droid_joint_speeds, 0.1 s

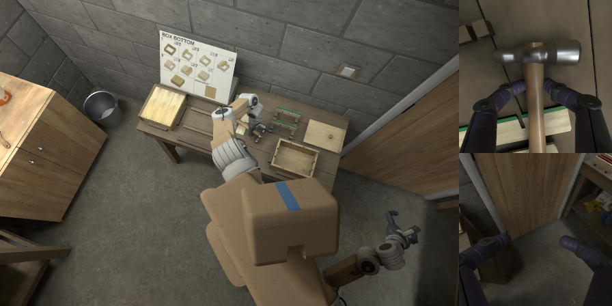R joints 11 -8 -6 119 11 -75 73, 519 -211 333, 81 12 -57, 14 -99 0, 60, tips 0 -39 138, 0 38 139. L joints 16 45 -18 53 -64 -30 85, 303 501 21, 4 -8 -100, -89 -45 0, 17, tips 0 16 145, 0 -18 146. Torso joints 704. Base. Camera -95 62 1385, 15 28 -95, 87 -49 -1

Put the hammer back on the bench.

[0.00, 0.00, 0.00, 0.00, 0.00, 0.00, 0.00, 0.52, 0.000, 0.000, 0.000, 0.000, 0.000, 0.000, -0.05, 0.07, 0.08, 0.20, -0.15, -0.04, 0.16, 0.98, 0.000, 0.000, 0.000, 0.000, 0.000, 0.000, 0.000, 0.000, 0.000, 0.00]
